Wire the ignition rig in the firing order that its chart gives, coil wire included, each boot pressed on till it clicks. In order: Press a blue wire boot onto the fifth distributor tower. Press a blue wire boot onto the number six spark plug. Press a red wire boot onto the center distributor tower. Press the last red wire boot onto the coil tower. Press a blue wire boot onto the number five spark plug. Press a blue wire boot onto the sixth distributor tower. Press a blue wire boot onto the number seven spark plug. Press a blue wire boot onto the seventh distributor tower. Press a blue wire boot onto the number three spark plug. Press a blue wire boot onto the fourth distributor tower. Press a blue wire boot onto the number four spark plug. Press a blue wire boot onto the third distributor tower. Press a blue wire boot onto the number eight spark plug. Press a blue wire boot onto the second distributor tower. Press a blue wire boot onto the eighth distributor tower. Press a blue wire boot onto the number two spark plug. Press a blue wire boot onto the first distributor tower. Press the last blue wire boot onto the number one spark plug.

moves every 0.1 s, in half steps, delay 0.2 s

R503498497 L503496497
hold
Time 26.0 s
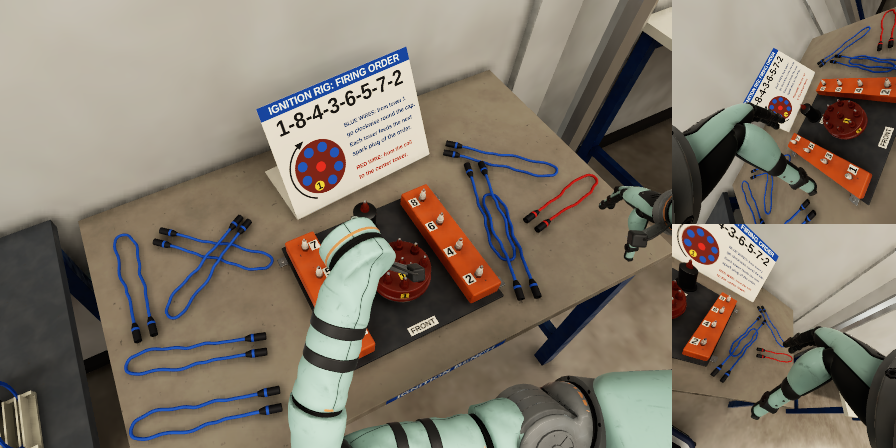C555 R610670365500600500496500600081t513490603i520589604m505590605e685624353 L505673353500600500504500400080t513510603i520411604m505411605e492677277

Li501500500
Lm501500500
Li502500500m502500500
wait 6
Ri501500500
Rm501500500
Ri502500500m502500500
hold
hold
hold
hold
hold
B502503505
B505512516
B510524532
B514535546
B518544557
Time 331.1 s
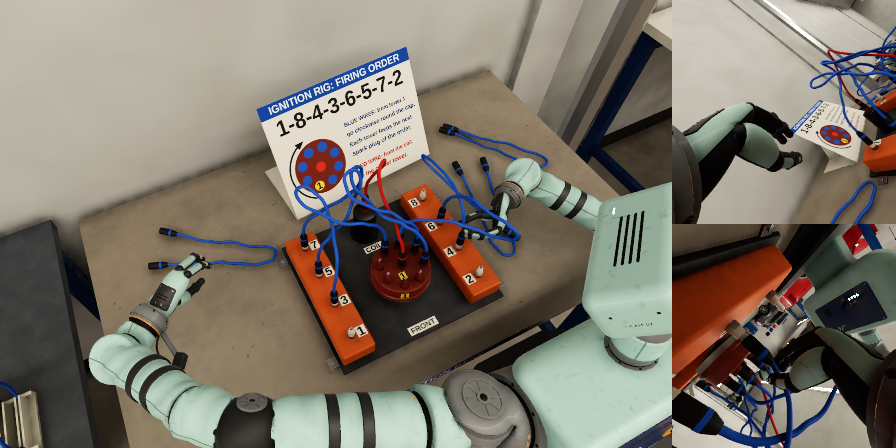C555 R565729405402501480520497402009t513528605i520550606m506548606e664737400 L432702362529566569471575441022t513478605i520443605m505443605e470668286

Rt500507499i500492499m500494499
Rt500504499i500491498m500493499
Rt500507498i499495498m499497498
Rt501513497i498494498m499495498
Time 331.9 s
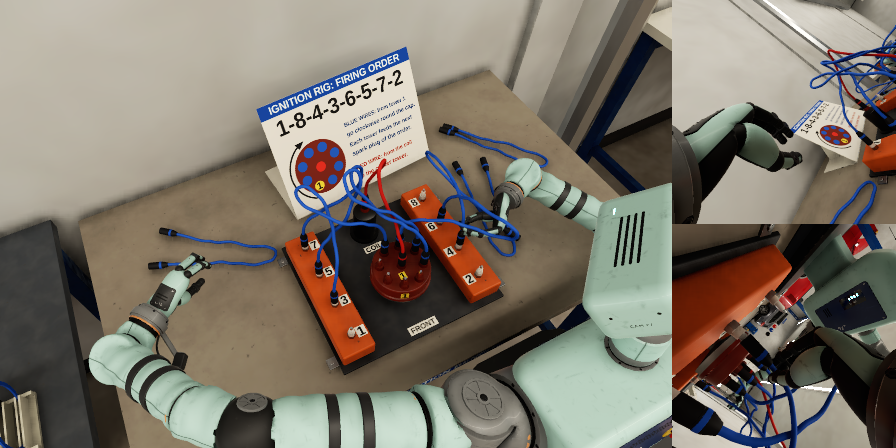C555 R565729405402501480520497402004t512529606i521546606m506544607e664737400 L432702362529566569471575441022t513478605i520443605m505443605e470668286

hold
Rt501514496
R503500497t502519493i497490496m499491495
R503504497t502524491i497488495m499489494
R503508497t503525490i496487495m499488494
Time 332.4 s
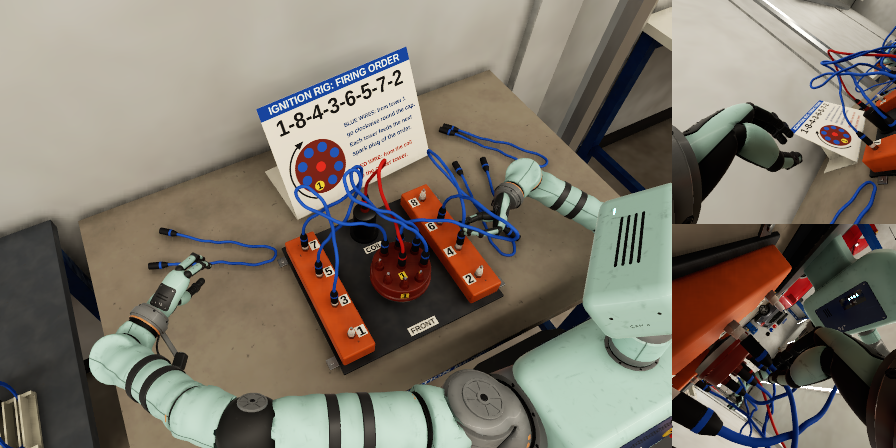C555 R565729405402501480520497402004t512529606i521546607m505544607e664737399 L432702362529566569471575441022t513478605i520443605m505443605e470668286

R503512497t503530487i495484494m498485492
R503516500t504534484i494483492m497484490
R501516502t504538480i496480490m496483489
R501518502t505541477i496479489m497481487
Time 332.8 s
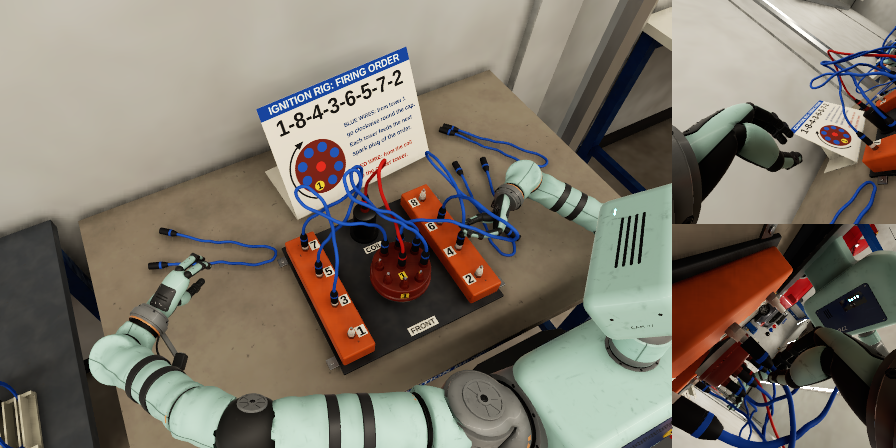C555 R565730404402500480520497402003t513529606i518546607m507544606e664738399 L432702362529566569471575441022t513478605i520443605m505443605e470668286

R501518502i494480490m497480487
R501520502
R501522502
R503524503
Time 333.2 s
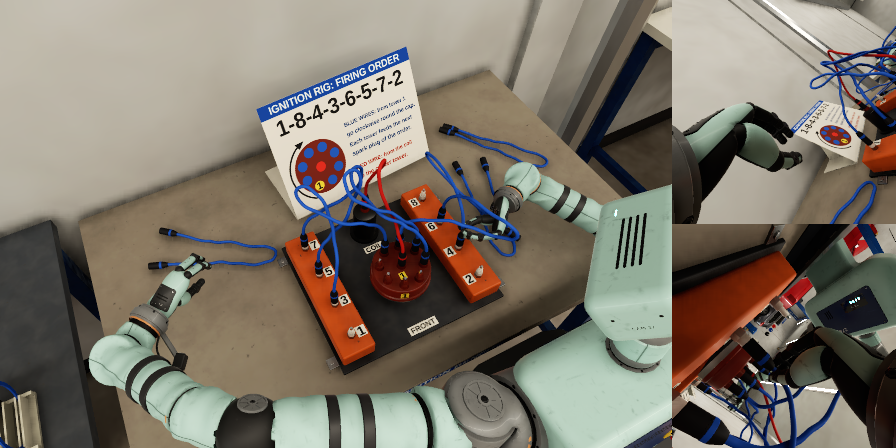C555 R565732404402499480520497402003t512530606i520545606m506544607e664738399 L432702362529566569471575441022t513478605i520443605m505443605e469668286

hold
hold
hold
hold
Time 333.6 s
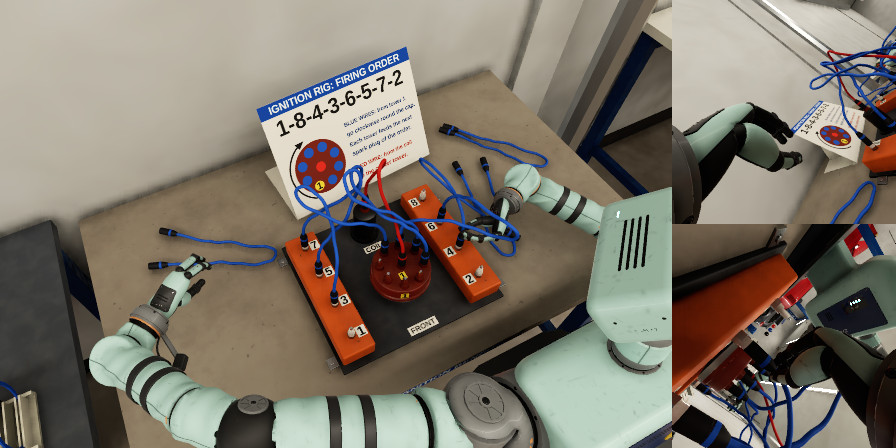C555 R565732404402499480520498402003t512530606i520546606m506544606e664738399 L432702362529566569471575441022t513478605i520443605m505443605e469668287

hold
R501510502t505537480i495480491m498482489
R501500502t503526489i497487494m499488493
R501502502t501506497i500501498m500502497
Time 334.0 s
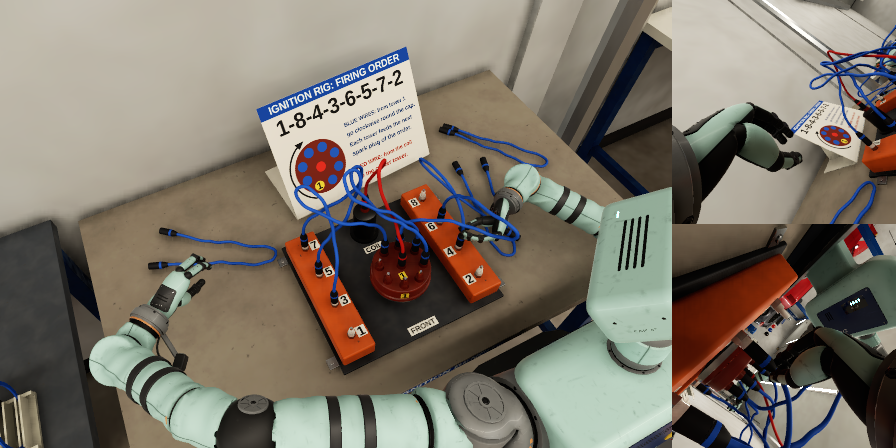C555 R565732404402499480520497402002t512530606i520546606m506544606e664738399 L432702362529566569471575441022t513478605i520443605m505443605e469668286

Rt501492499i500510500m502512499
Rt503490499i500509499m504513499
Rt504489500i500511499m503512500
Rt501495500i500505499m501504500
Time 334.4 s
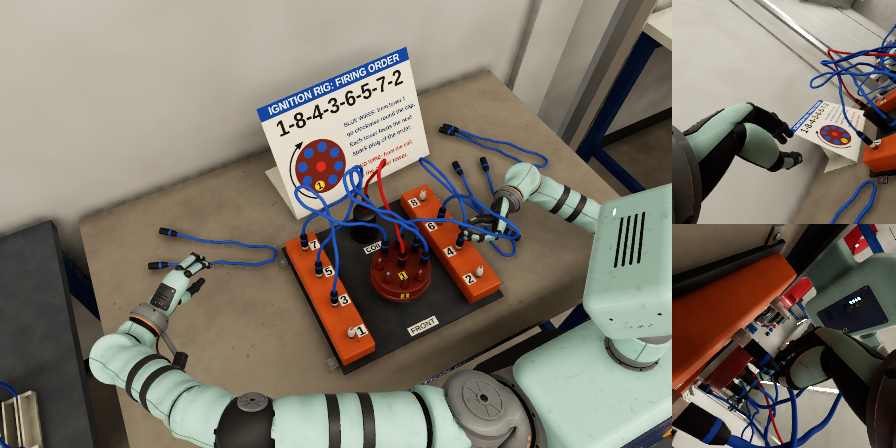C555 R565733405402500480520497402010t511528604i520551606m505551605e664738399 L432702363529566569471575441022t513478605i520443605m505443605e470668286

Rt500499500i500502500
Rt499501500i500499500m499498500
hold
Ri500499500
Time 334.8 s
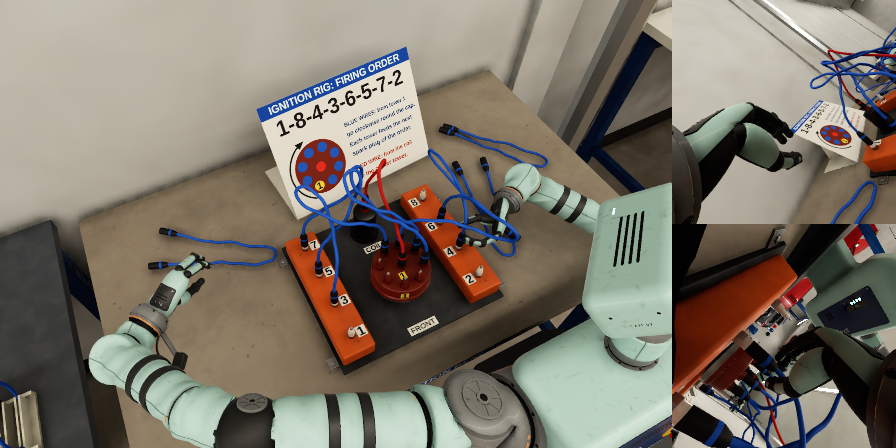C555 R565733404402501480520497402025t513521604i520558605m506558605e664738399 L432702362529566569471575441022t513478605i520443605m505443605e470668286

hold
hold
L504498499
R503500500 L504500499
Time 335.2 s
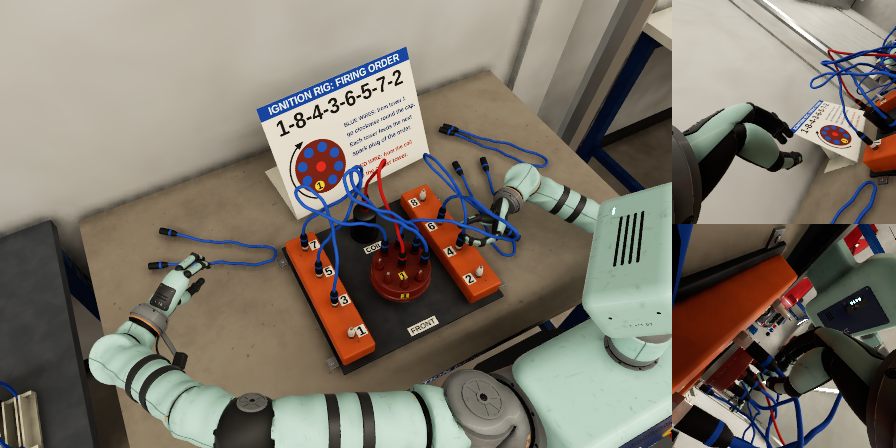C555 R565733404402501480520497402023t513521604i520557605m505557605e664738399 L432702362529566569471575441022t513478605i520443605m505443605e470668286

Re492490491 Le499494514
Re490478485 Le498486520
Re491466486 Le498486520
Re493466488 Le498490520
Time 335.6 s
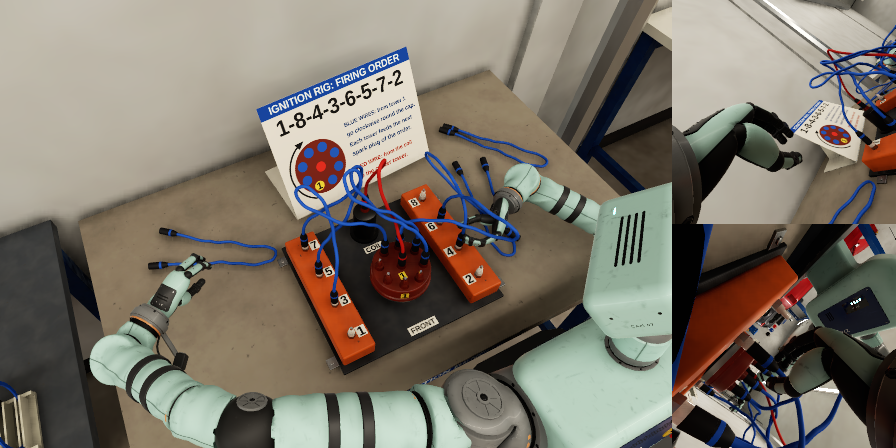C555 R565732405402500480520497402023t513521604i520557605m505557605e663736397 L432702363529566569471575441022t513478605i520443605m505443605e470666287

Re492464491 Le500490518
R502498499e491466492 L503498500e500492516
Re492474494 L503496500e500496513
Le501498510
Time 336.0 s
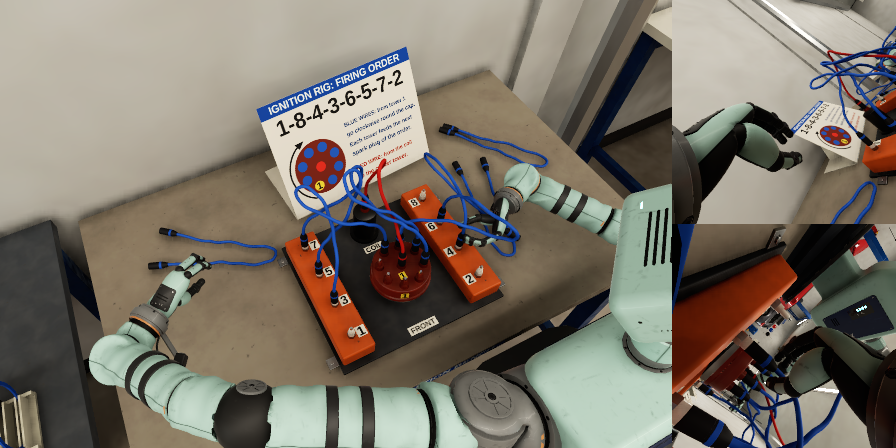C555 R565733404402500480520497402023t513521604i520557605m505557605e662728395 L432702362529566569471575441022t513478605i520443605m505443605e470663290

hold
hold
hold
R503494500
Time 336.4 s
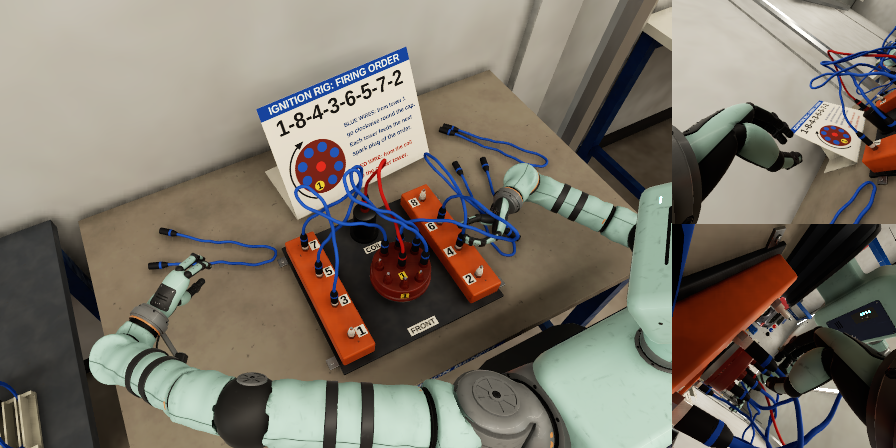C555 R565733404402500480520497402023t513521604i520557605m505557605e661726394 L432703362529566569471575441022t513478605i520443605m505443605e470663291

hold
hold
Re510482518
Re517462533
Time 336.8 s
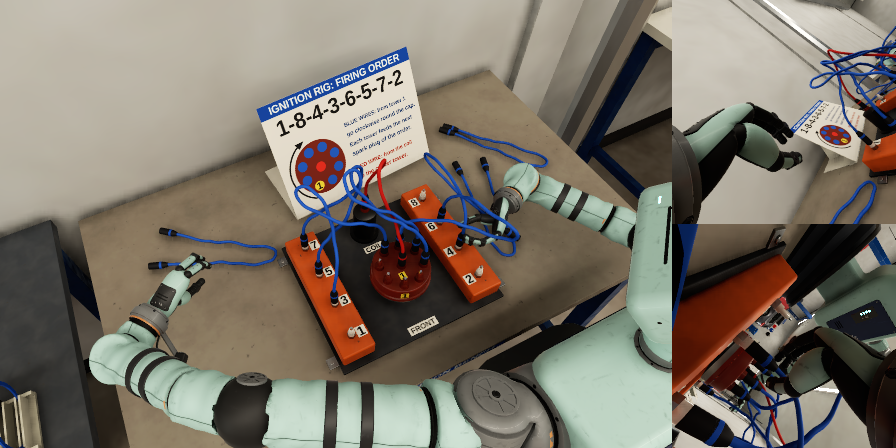C555 R565733405402501480520497402023t513521604i520557605m505557605e662726394 L432702362529566569471575441022t513478605i520443605m505443605e470662291

Re517452538
Re511448538
Re507446536
Re502454530
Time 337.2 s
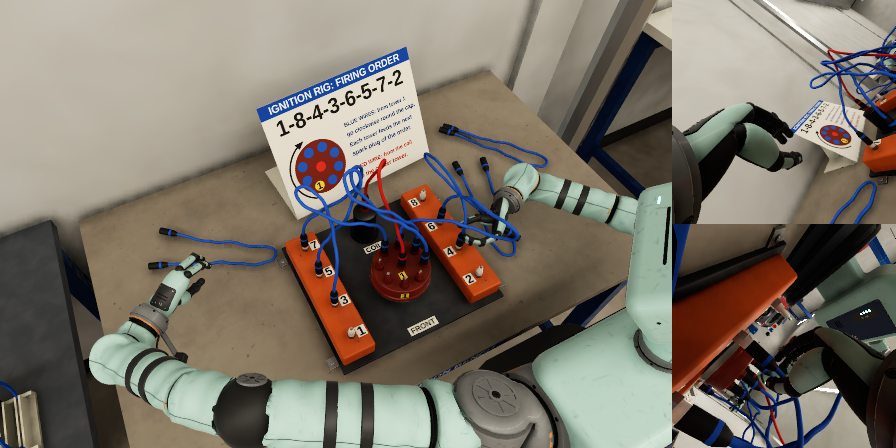C555 R565733405402501480520497402023t513521604i520557605m505557605e665716402 L432702362529566569471575441022t513478605i520443605m505443605e470663291

R503498497500500500500
hold
hold
R506496500
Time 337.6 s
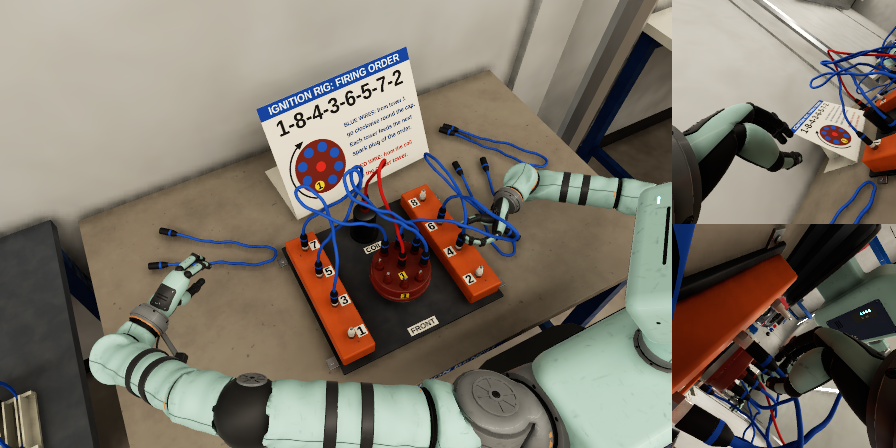C555 R565733404402501480520497402023t513521604i520557605m505557605e666711405 L432702362529566569471575441022t513478605i520443605m505443605e470663291

R521496503
R536496506499500498500
R542496509498504488500
R537496510496508480500
